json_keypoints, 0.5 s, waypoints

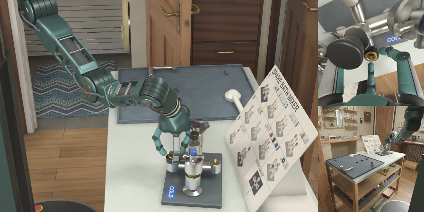R 512 -354 90, -1 2 -100, -81 -58 0, 44, tips 0 -30 152, 27 15 153, -27 15 153. Base. Camera 468 -1632 956, 0 88 -48, 100 -1 -1
{"arm": {"points": [513.5, -356.6, 209.8, 537.9, -335.2, 89.9, 485.7, -372.8, 89.9], "thumb": [0.0, -29.9, 151.9], "index": [26.6, 15.4, 152.7], "middle": [-26.6, 15.3, 153.0]}, "base": [0.0, 0.0, 0.000]}

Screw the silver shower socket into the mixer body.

{"arm": {"points": [513.3, -356.8, 222.5, 539.4, -334.1, 102.6, 483.7, -374.2, 102.6], "thumb": [0.0, -32.6, 153.0], "index": [28.0, 16.0, 152.7], "middle": [-28.7, 16.6, 152.1]}, "base": [-0.1, 0.0, 0.000]}
